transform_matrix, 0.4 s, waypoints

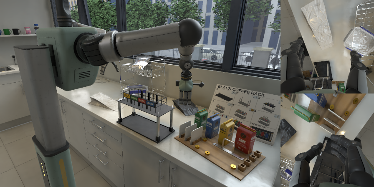R 545 -377 255, 16 2 -99, -89 -43 -15, 20, tips 0 -20 145, 23 18 147, 0 18 147, -23 18 147. L 575 416 310, 0 0 -100, 98 -20 0, 126, tips 0 76 145, 23 -74 147, 0 -74 147, -23 -74 147. Base. Camera -325 -874 661, 66 67 -34, 71 -71 -2
right matrix: 0.432 -0.889 0.155 0.545 -0.901 -0.433 0.024 -0.377 0.046 -0.150 -0.988 0.255; gripper: 0.020; thumb: 0.000 -0.020 0.145; index: 0.023 0.018 0.147; middle: 0.000 0.018 0.147; ring: -0.023 0.018 0.147
left matrix: 0.198 0.980 -0.004 0.575 0.980 -0.198 -0.001 0.416 -0.002 -0.003 -1.000 0.310; gripper: 0.126; thumb: 0.000 0.076 0.145; index: 0.023 -0.074 0.147; middle: 0.000 -0.074 0.147; ring: -0.023 -0.074 0.147
base: 0.000 0.000 0.000

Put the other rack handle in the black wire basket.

right matrix: 0.106 -0.971 0.213 0.570 -0.994 -0.111 -0.010 -0.516 0.033 -0.210 -0.977 0.218; index: 0.023 0.018 0.146
left matrix: 0.198 0.980 -0.004 0.575 0.980 -0.198 0.000 0.416 -0.001 -0.004 -1.000 0.310
